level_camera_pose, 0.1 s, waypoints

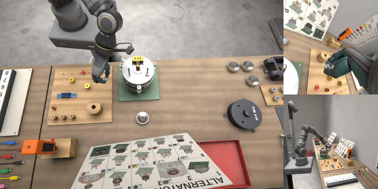R -142 532 264, 0 100 0, -58 0 -82, 9, tips 13 26 104, 20 48 105, 5 48 105. Base. Camera 674, 1 94 35, 100 -1 0
R465633316500600500442500418009t500500500i500500500m500500500 B500500500

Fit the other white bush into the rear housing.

R478622319500600500449500414000t501507498i500498499m500497499
